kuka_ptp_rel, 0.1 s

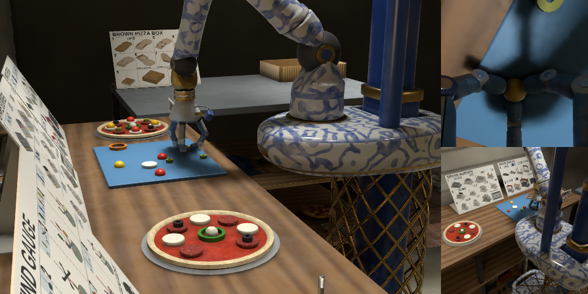R joints 7 41 -33 124 48 28 -80, 361 -217 12, -1 0 -100, 100 5 -1, 22, tips 0 -19 132, 17 9 132, -17 9 132. Torso joints 522. Base. Camera 743 1281 459, -30 -91 -27, -95 31 -1

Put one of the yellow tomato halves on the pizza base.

PTP_REL {A1 -0.41, A2 -0.39, A3 -0.50, A4 0.05, A5 -0.47, A6 0.40, A7 0.43}
GRIP(7.0)
